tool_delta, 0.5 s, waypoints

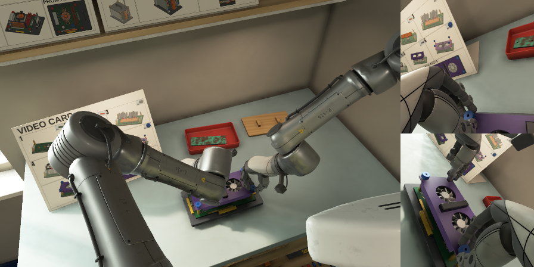R 145 830 565, 0 100 0, -79 1 61, 8, tips 17 39 134, 25 65 135, 6 63 134, -11 44 69. L -53 830 579, 0 100 0, 79 0 -61, 8, tips 17 -40 133, 26 -63 135, 7 -65 134, -11 -44 69. Base. Camera 1734, -2 72 70, 100 3 0

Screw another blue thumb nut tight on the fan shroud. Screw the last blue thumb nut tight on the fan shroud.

R502503500500500606492t501520492i499491497m500492497r500501494 L499499499501500607492t501483494i497511496m499509496r500499494 B500500500
